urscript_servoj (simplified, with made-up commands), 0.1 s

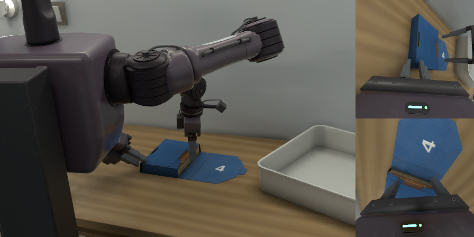R joints 98 48 -117 107 -62 -2 42, 465 -195 59, 8 10 -99, -96 -26 -10, 85. L joints 36 44 -79 119 -13 -40 -71, 410 -40 39, 49 -57 -66, -14 -80 59, 22. Torso joints 754. Base. Camera -987 -602 802, 88 27 -39, 25 -96 -9
right: servoj([1.7103, 0.8459, -2.0339, 1.8712, -1.0736, -0.0337, 0.7313])
right: rq_move(58)
left: servoj([0.6254, 0.7680, -1.3860, 2.0813, -0.2222, -0.6920, -1.2353])
left: rq_move(204)
set_torso([0.754])
set_base([0.000, 0.000, 0.0000])

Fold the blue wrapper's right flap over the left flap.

right: servoj([1.7348, 0.8806, -2.0660, 1.9040, -1.0776, -0.0812, 0.5781])
left: servoj([0.6293, 0.7607, -1.3950, 2.0660, -0.2267, -0.6978, -1.2352])
left: rq_move(208)
set_torso([0.756])
set_base([0.000, 0.000, 0.0001])
